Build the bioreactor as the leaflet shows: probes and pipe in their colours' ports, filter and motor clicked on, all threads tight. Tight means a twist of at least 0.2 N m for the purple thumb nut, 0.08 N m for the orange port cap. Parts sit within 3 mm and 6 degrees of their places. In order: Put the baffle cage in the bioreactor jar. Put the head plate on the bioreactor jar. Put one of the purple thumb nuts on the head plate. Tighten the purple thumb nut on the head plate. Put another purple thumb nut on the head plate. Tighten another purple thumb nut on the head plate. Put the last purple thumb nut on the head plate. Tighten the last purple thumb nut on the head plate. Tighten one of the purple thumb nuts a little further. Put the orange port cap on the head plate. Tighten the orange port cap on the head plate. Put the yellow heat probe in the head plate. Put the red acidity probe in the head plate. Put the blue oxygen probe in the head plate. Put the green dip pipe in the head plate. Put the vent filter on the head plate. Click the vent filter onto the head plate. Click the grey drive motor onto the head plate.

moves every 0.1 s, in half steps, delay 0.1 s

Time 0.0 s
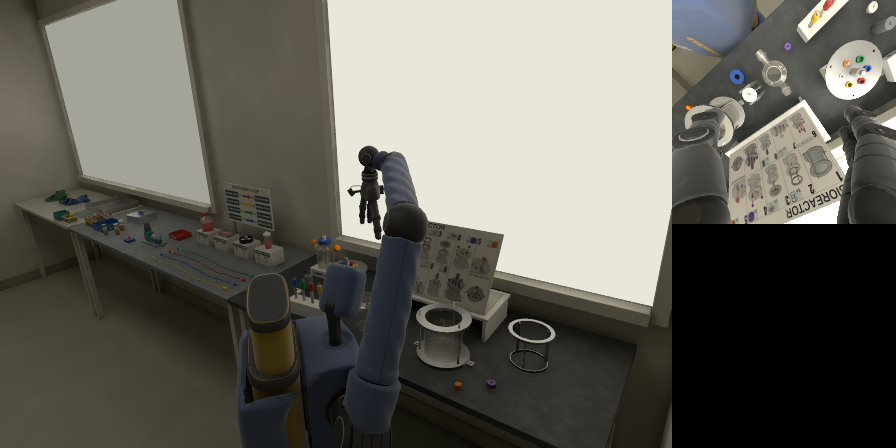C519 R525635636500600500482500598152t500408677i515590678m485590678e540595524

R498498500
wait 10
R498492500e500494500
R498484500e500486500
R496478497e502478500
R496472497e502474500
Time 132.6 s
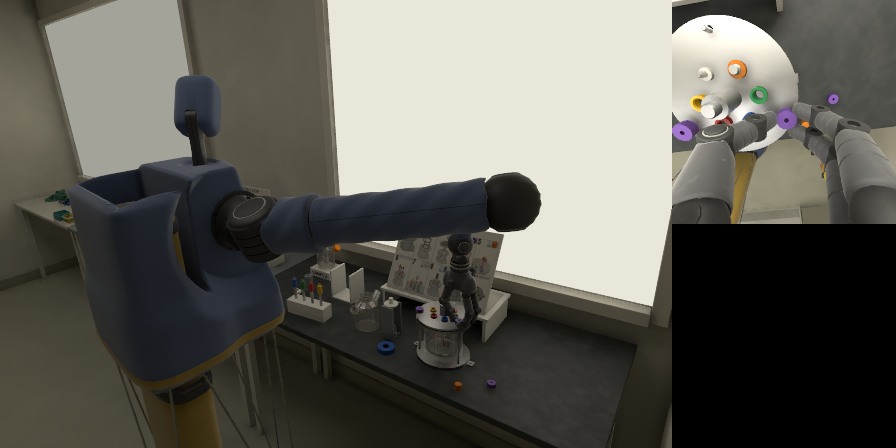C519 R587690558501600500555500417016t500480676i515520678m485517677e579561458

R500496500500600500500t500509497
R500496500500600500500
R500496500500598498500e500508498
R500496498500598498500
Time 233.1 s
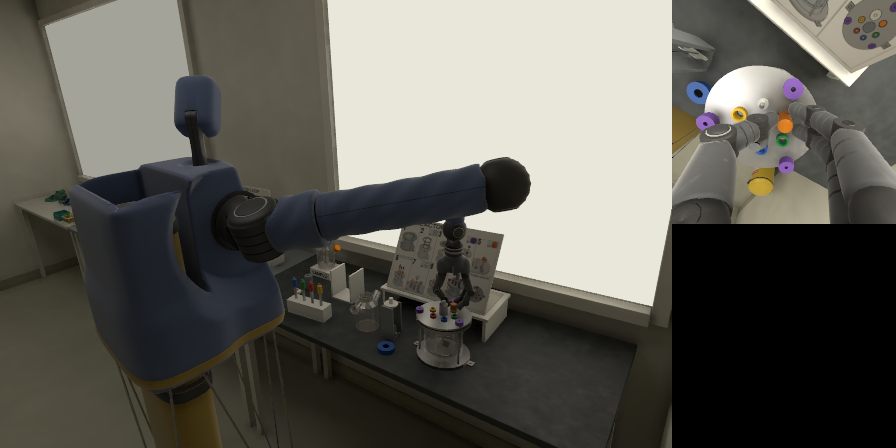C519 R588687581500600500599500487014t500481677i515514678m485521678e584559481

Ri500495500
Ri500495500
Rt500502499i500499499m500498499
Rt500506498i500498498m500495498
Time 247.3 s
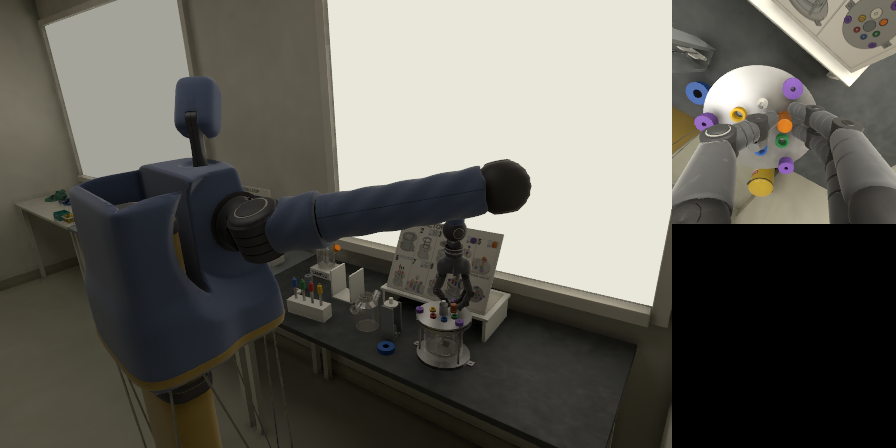C519 R588688581501600500599499486013t500481677i515513678m485520679e584560481

Ri500494500
Rt500504499i500498499m500497499
Rt500507497i500497498m500494498
Rt500511496i500496497m500491497
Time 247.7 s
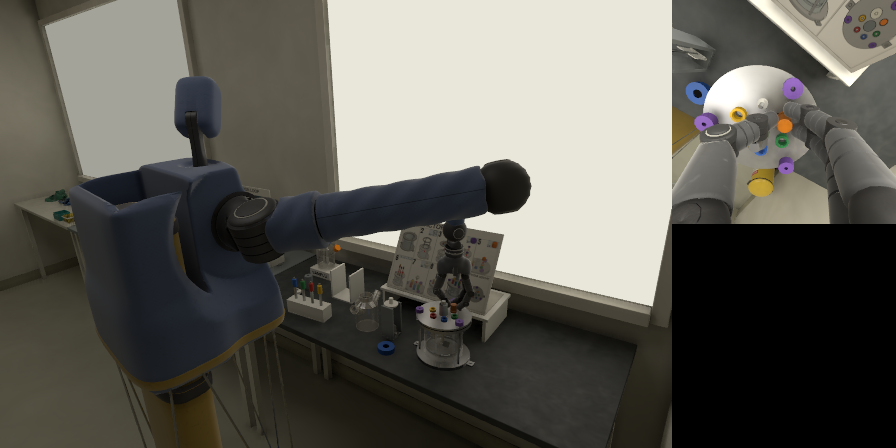C519 R588688581501600500599499486010t500482677i515508678m485520678e584560481

R500496500500522500500
R502496498500560500500m500491497
R505496497500588500500i500498499
R505496495500596500500e501514492
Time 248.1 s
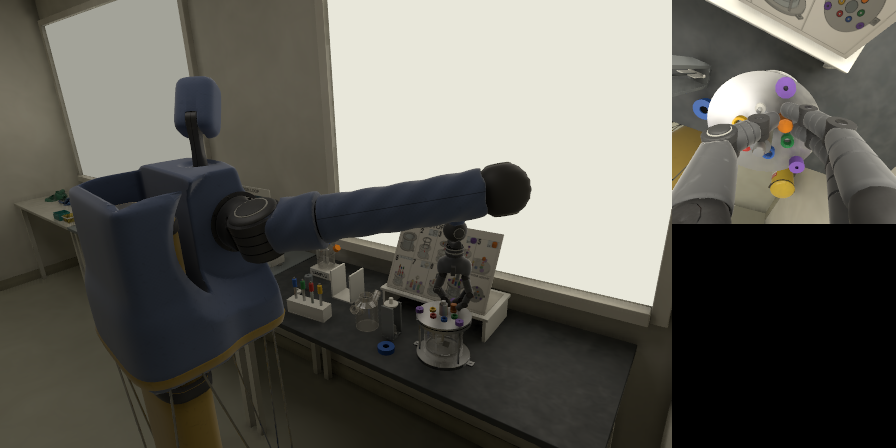C519 R589688581500600500587500452006t500483676i515504675m485519678e584562480

R505496495500600498500
R503496492500600498500
R501496490500598500500
R500496490500598500500e500514490
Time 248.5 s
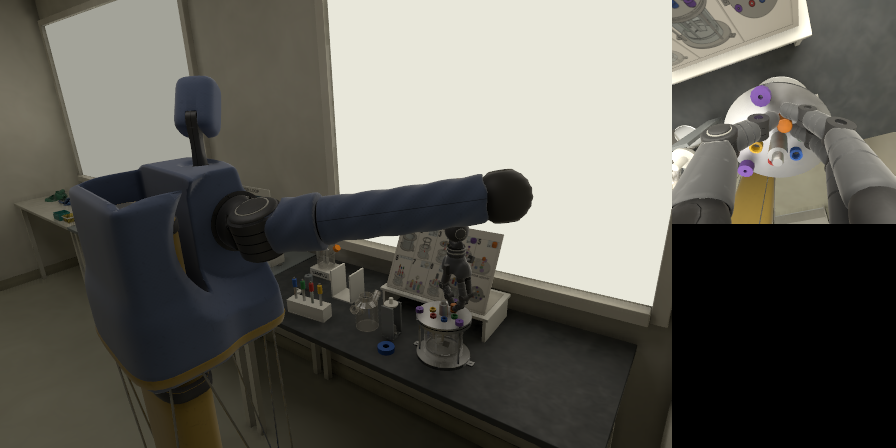C519 R590688580501600501541500409006t500483677i515504675m485519678e584564478

R498496490500598500500e499510492
R498496490498586500500t500510496
R497496491498548500500
Rm500493498
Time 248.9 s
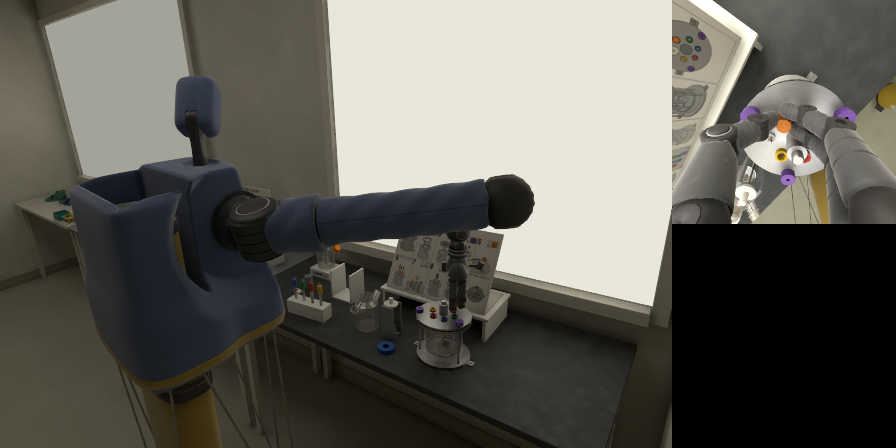C519 R590688579500600501478501402006t500482677i515504675m485518678e584567476

hold
hold
R498496500500500500500
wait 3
R496496497t500508497m500495498
R497496495500496500500t500502499m500499499
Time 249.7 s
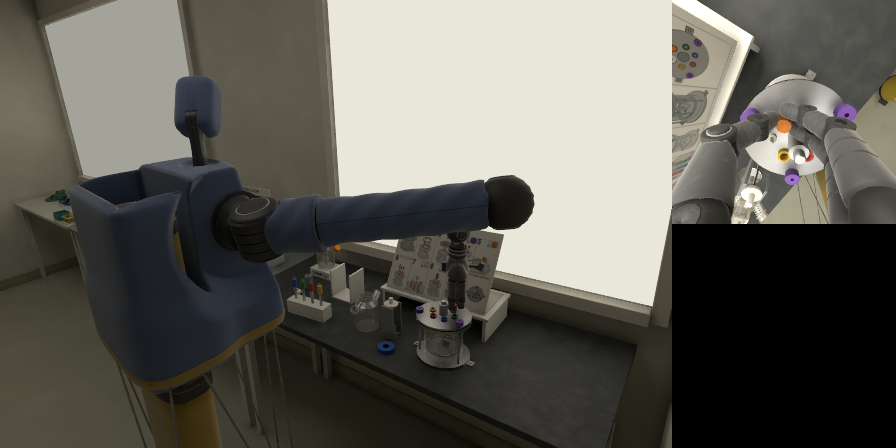C519 R590688579500600501476501403006t500482677i515504675m485518678e584567476

R497492495500488500500t500499500i500501500m500501500
R496490497498474498500t500498500i500503500m500503500
R495490503498446498500t500498499i500504500m500504500
R495490507500418500500t500498499i500505500m500504500e500488512
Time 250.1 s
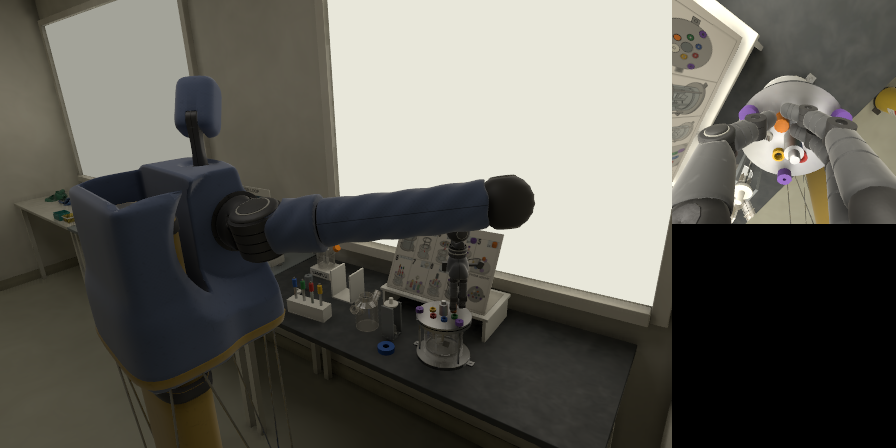C519 R591687578501600500490500400012t500478678i515505675m485519678e584567476

R495492509500404500500t500498499m500501500e500488512
R495496507500400500500e500490512
R493498507500398500500t500501500i500509502e500490512
R493500505500400500500i500510502m500499500e500490510
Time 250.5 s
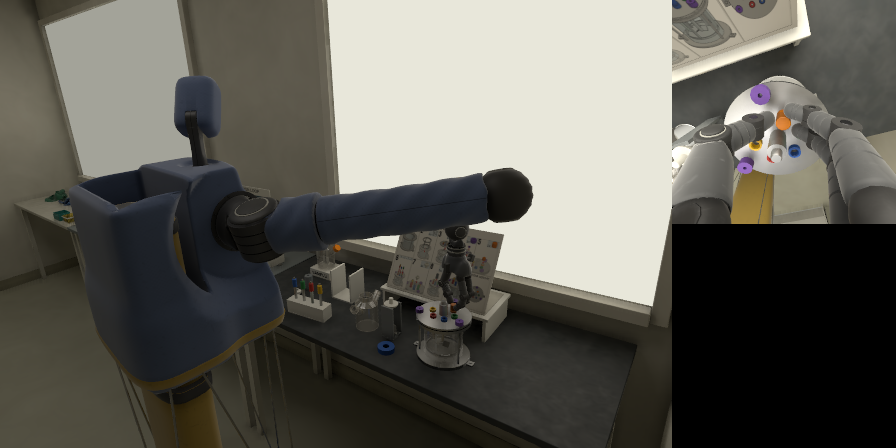C519 R590686580501600500558500418017t500476676i515509675m485521678e584564478

R491502505500402500500i500509502
R490504502500400500500i500506502
R490504502500422500500e499492506
R494500501500462500500
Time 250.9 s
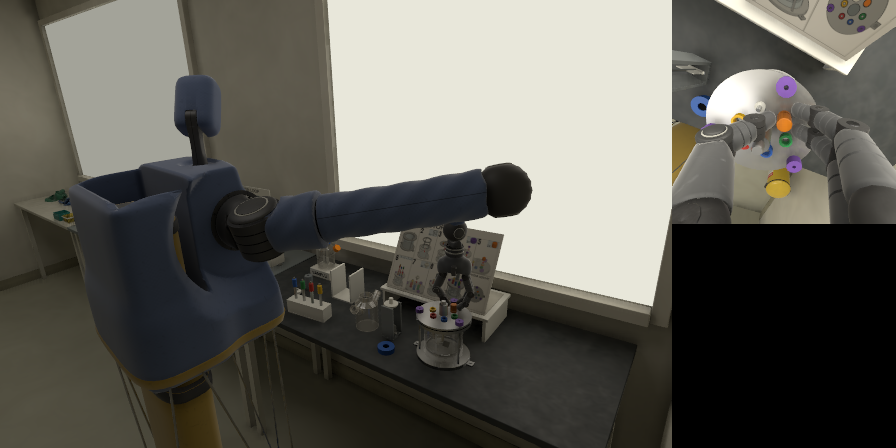C519 R588688581501600501598499483020t500478677i515520678m485521678e584561480

hold
hold
hold
Rt500505500i500495500m500495500
hold
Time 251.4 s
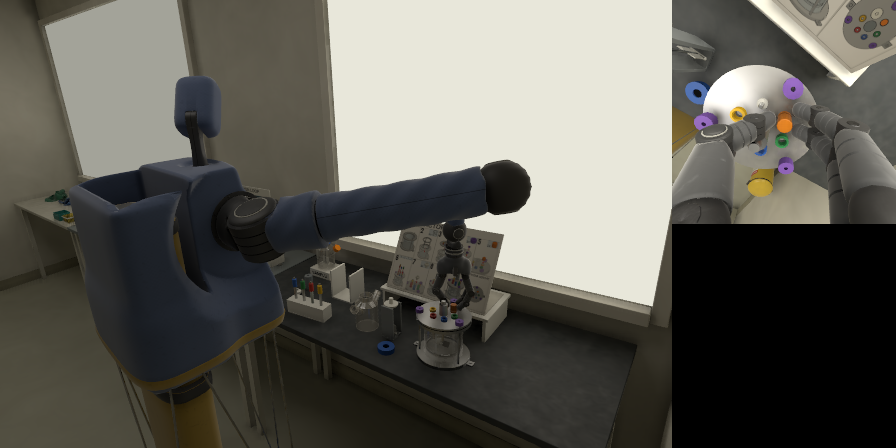C519 R588688581501600500599499487020t500478677i515520678m485521678e584560481

Rt500505500i500495500m500499500
Rt500500499i500495500
Ri500495500
Ri500495500
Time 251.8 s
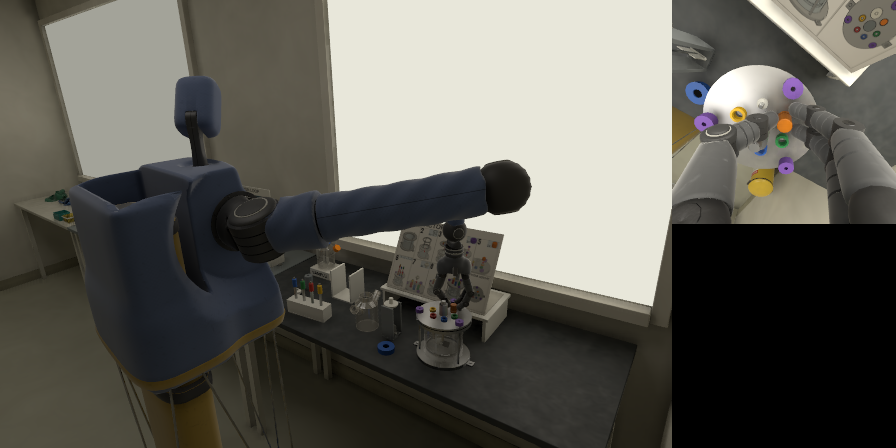C519 R588688581501600500599499487014t500481677i515515678m485520679e584560481

Ri500495500
Rt500499501i500499500
Rt500503500i500498499m500496499
Rt500507498i500496498m500493498
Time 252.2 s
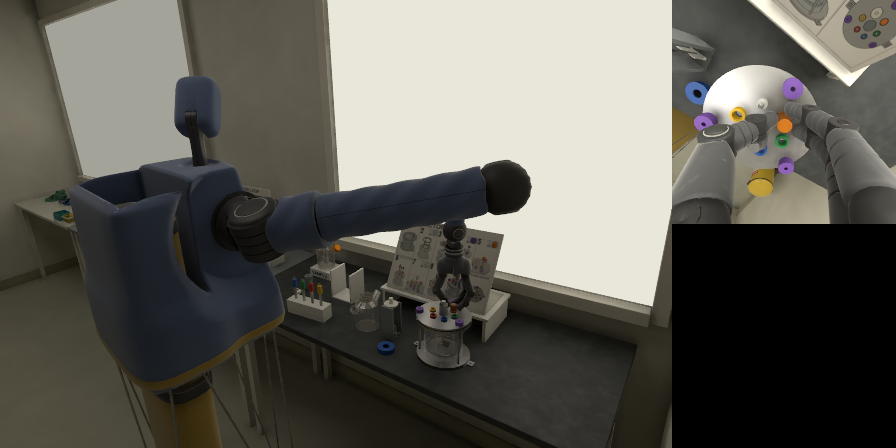C519 R588688581501600500599499487012t500480677i515510678m485520678e584560481

Rt500509496i500494497m500492497
Rm500492497
R500496500500522500500t500508497i500496498m500491497
R502496500500560500500
R504496499500588500500i500499500
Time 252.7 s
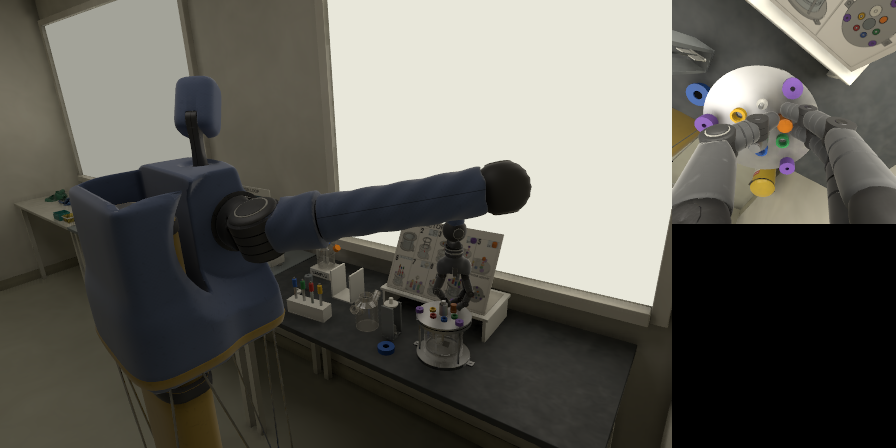C519 R588688581501600500598500481006t500483675i515504675m485519678e584560481

R505494497500596500500e501516492
R503496494500598500500
R501496494500598498500
R501496492500598498500e500514488
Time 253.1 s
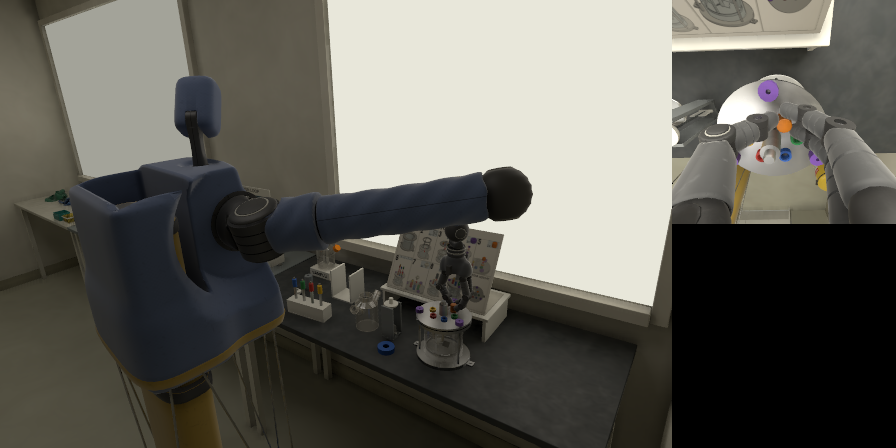C519 R590688580500600500564500423006t500482676i515503675m485518678e584564479

R499496492500598500500e500512490
R497496491500596500500t500509497e500514488
R497496491500582500500e500514490
R497496493498544500500
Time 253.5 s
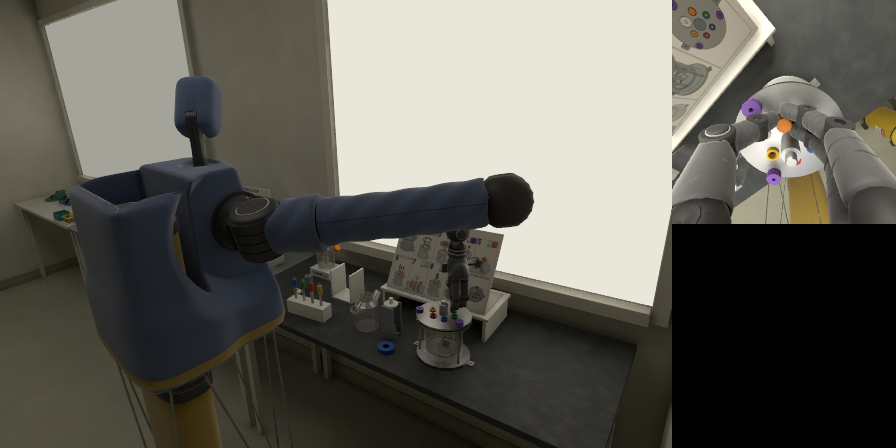C519 R590688579500600501496501400006t500482676i515503675m485518678e584567476

hold
hold
R496496499500500500500
hold
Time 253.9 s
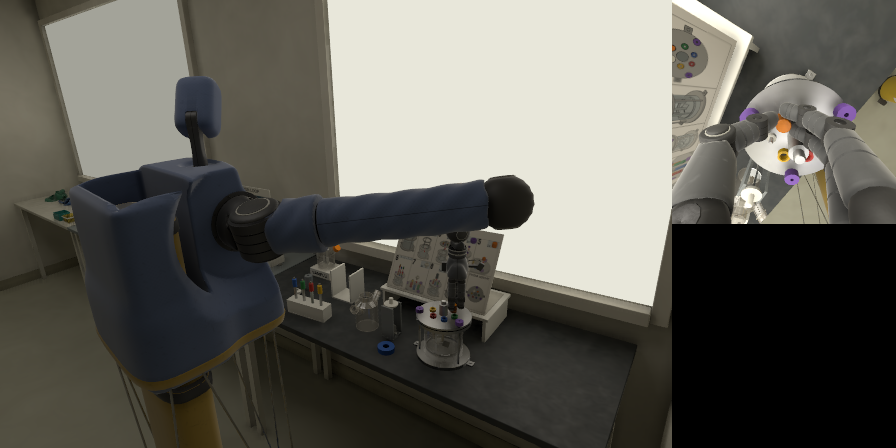C519 R590688579500600500476500403006t500481676i515503675m485517678e584567476

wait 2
Rm500493498
R496496497t500504499m500497499
R496496497500496498500t500499500m500500499
R496492497500486498500t500498500i500502500m500502500
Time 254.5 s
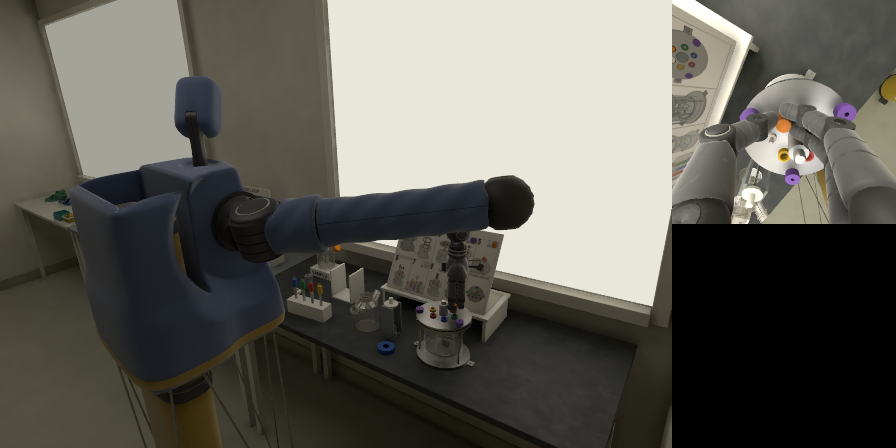C519 R590688579500600501475501403007t500481677i515503675m485518678e584567476

R498490500500472500500t500497500i500504500m500503500
R497490504498444500500t500497499i500505500m500504500
R497492508498418500500m500501500e502488514
R495492509500404500500e500484514
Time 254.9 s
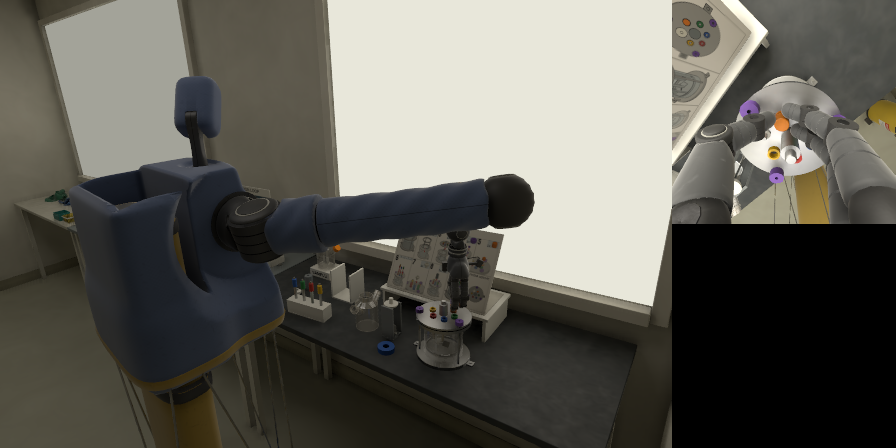C519 R590686579501600500506500400014t500477677i515507675m485521678e584566476

R495496507500402500500t500501500i500510501e499486508
R493498505500400500500i500511502e499490506
R491498505500400500500i500510502
R491500507500400500500
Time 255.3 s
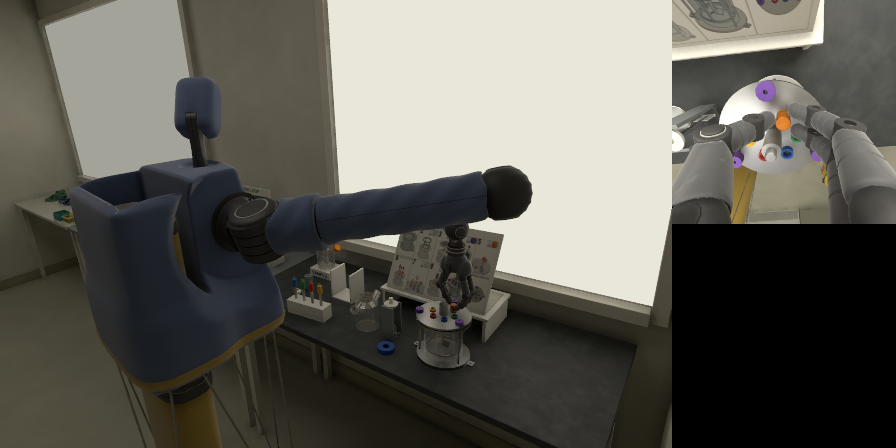C519 R590686580501600500572500430018t500477676i515516676m485520678e584563479

R491506505500400500500i500503501e500490510
R491504503500422500500
R494498501500462500500
R496498499
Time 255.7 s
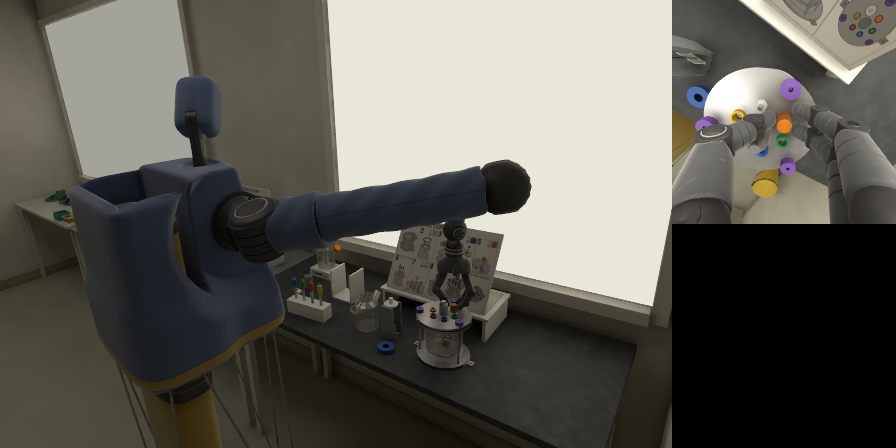C519 R589688581501600500599499486020t500478676i515520678m485520678e584560481

hold
hold
Rt500504500i500496500m500496500
hold
Rt500504500i500496500m500501500
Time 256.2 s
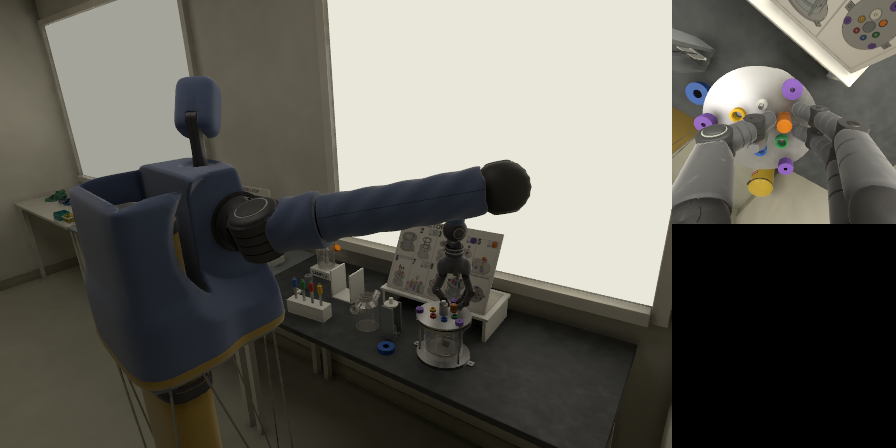C519 R589688581501600500599500487017t500479676i515518678m485519678e584560481

Rt500504500i500496500m500501500
Rt500499500i500496500
Ri500496500
Ri500496500
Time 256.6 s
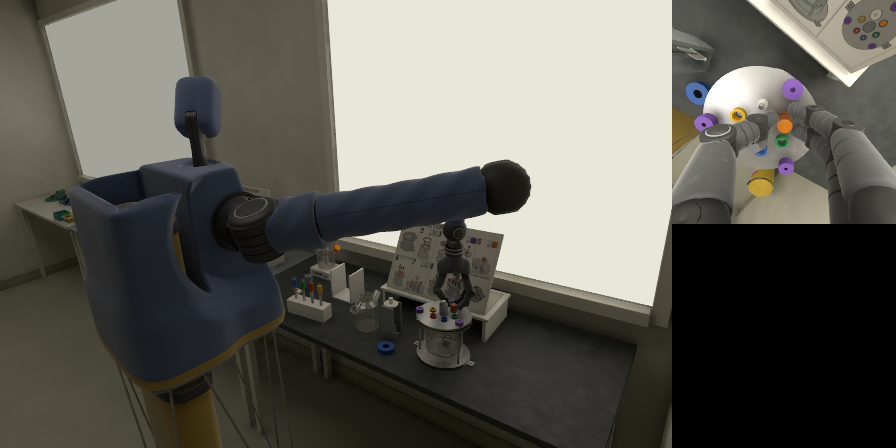C519 R588688581501600500599500487014t500481677i515514678m485520678e584560481

Ri500496500
Ri500496500
Ri500496500
Rt500504499i500499499m500497499
Rt500508497i500497498m500494498
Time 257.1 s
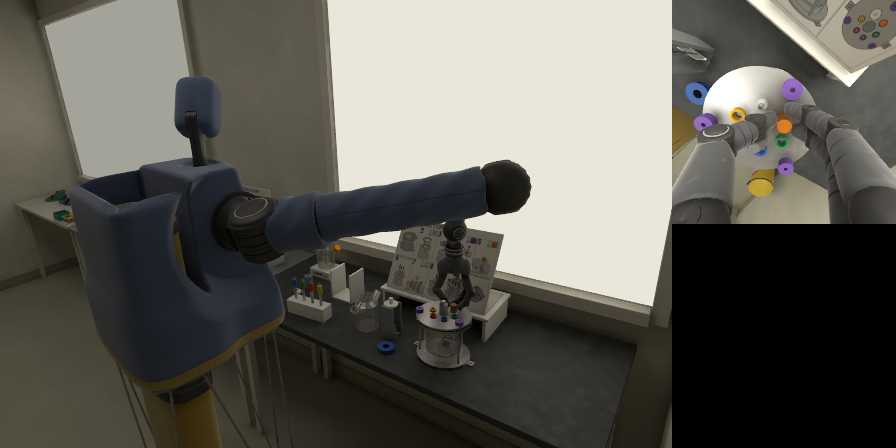C519 R589688581501600500599500486012t500480676i515508678m485520678e584560481

Rt500510496i500495497m500491497
hold
R500496500500522500500i500497499
R502496498500560500500t500507498
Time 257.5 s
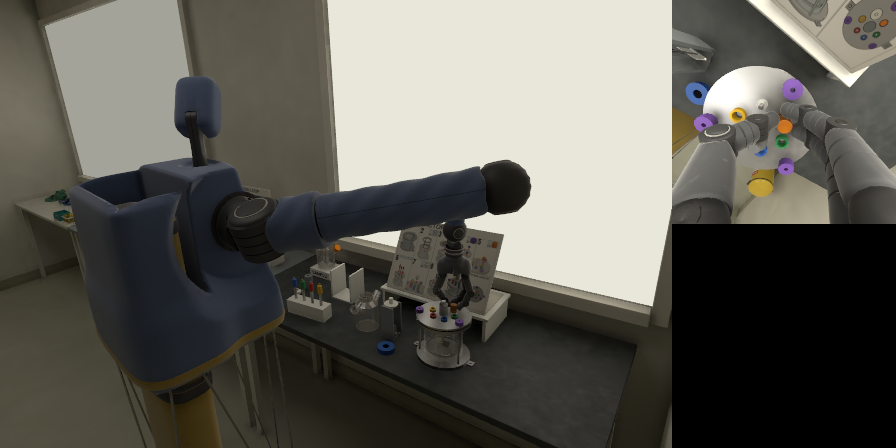C519 R589688581501600500599500485006t500483675i515504675m485519678e584560481

R505496497500586500500
R505496495500596500500e501516492
R503498492500598500500t500508497
R501498492500598498500t500509497
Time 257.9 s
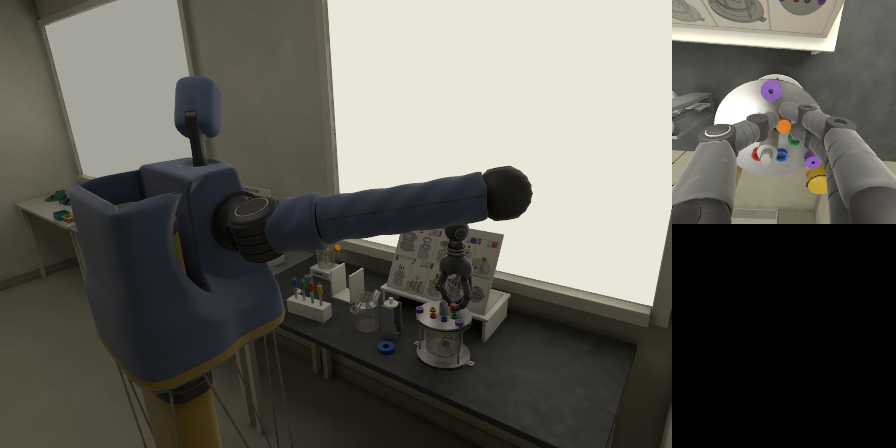C519 R590688580500600501564500423006t500482676i515503675m485518678e584564479

R499498492498598498500e501518492
R500498490500598500500e499512492
R498498490500598500500
R495496491500582500500
